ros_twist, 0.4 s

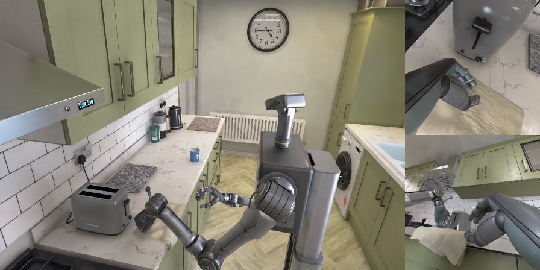R 431 -174 931, 66 72 -21, 37 -7 93, 30, tips 18 32 148, 25 80 149, 5 80 149, -15 80 145, -33 82 130. L 651 47 951, 0 -74 -67, -74 -45 49, 25, tips 18 -35 148, 25 -77 149, 5 -77 149, -15 -77 144, -33 -80 130. Camera 172 999 1828, 20 -91 -37, -97 -22 2

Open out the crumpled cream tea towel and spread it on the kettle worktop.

right_twist: {linear: {x: 0.000, y: 0.000, z: 0.000}, angular: {x: 0.00, y: 0.00, z: 0.00}}
right_gripper: {position: 0.030}
right_thumb: {thumb_x: 0.000, thumb_y: 0.000, thumb_z: 0.000}
right_index: {index_x: 0.000, index_y: 0.000, index_z: 0.000}
right_middle: {middle_x: 0.000, middle_y: 0.000, middle_z: 0.000}
right_ring: {ring_x: 0.000, ring_y: 0.000, ring_z: 0.000}
right_little: {little_x: 0.000, little_y: 0.000, little_z: 0.000}
left_twist: {linear: {x: 0.000, y: 0.000, z: 0.000}, angular: {x: 0.00, y: 0.00, z: 0.00}}
left_gripper: {position: 0.025}
left_thumb: {thumb_x: 0.000, thumb_y: 0.000, thumb_z: 0.000}
left_index: {index_x: 0.000, index_y: 0.000, index_z: 0.000}
left_middle: {middle_x: 0.000, middle_y: 0.000, middle_z: 0.000}
left_ring: {ring_x: 0.002, ring_y: -0.003, ring_z: 0.001}
left_little: {little_x: 0.000, little_y: 0.000, little_z: 0.000}
